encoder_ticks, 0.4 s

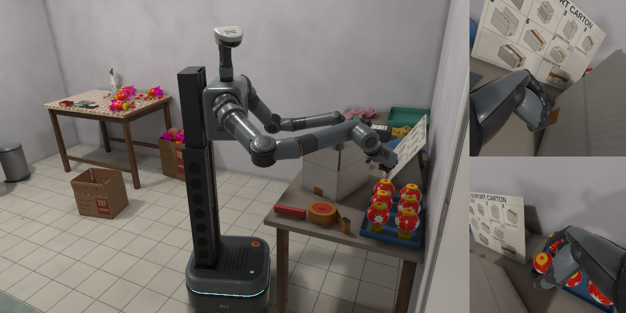R joints 41 62 -31 88 83 -57 50, 687 -271 212, -5 66 -75, 96 -18 -22, 50, tips 17 1 124, 28 92 125, 6 44 75, -13 40 67. L joints 29 17 -4 75 70 -67 25, 661 102 95, -21 -88 -43, -97 12 23, 0, tips 23 -44 81, 24 -47 124, 6 -44 75, -13 -41 67. Torso joints 634. Base. Camera 325 -1570 820, -15 90 -40, 99 14 -5
2517,2754,1691,3046,2994,1396,2615,50,17,1,124,28,92,125,6,44,75,-13,40,67,2378,2242,2006,2901,2842,1291,2338,0,23,-44,81,24,-47,124,6,-44,75,-13,-41,67,634,0,0,2048

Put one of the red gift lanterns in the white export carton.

2718,2619,1523,2842,2793,1367,2436,51,17,1,124,28,91,125,6,44,75,-13,40,67,2379,2242,2006,2899,2843,1290,2336,0,24,-44,80,24,-46,124,6,-43,75,-13,-40,67,634,0,0,2048
